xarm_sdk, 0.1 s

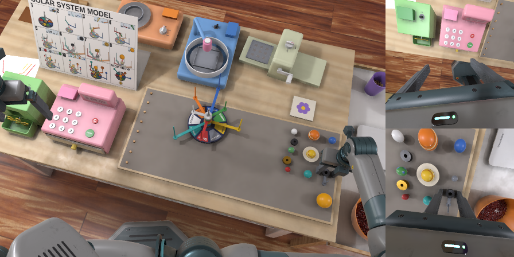R 359 -711 25, 0 0 -100, -31 -95 0, 44. L 493 246 305, 0 0 -100, 0 -100 0, 128. Base. Camera 83 -232 1177, 37 -1 -93, -4 -100 -1
right.set_servo_cartesian([359.1, -710.7, 24.6, -179.8, 0.0, -17.9])
right.set_gripper_position(292)
left.set_servo_cartesian([492.7, 246.1, 304.8, -179.8, 0.1, 0.0])
left.set_gripper_position(850)
base.move(0.0, 0.0, 0.0)

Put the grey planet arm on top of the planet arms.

right.set_servo_cartesian([358.7, -711.4, 23.7, -179.8, -0.1, -17.9])
left.set_servo_cartesian([492.4, 246.1, 304.9, -179.9, 0.0, 0.0])
base.move(-0.1, 0.0, 0.0)
